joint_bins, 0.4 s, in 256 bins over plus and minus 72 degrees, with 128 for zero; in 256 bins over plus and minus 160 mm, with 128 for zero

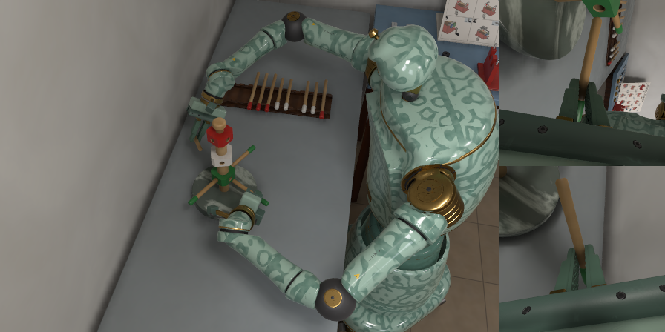R joints 104 46 -102 85 -94 46 -76, 679 -202 96, 43 44 -79, 87 2 49, 10. L joints 74 36 -68 88 -79 81 -20, 503 40 102, -31 -82 -47, -35 -36 86, 10. Torso joints 195. Base. Camera 555 852 1232, -3 -63 -77, -100 5 -1

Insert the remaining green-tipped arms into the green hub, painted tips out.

125 120 129 129 121 115 89 0 128 128 128 128 128 128 128 0 128 128 128 128
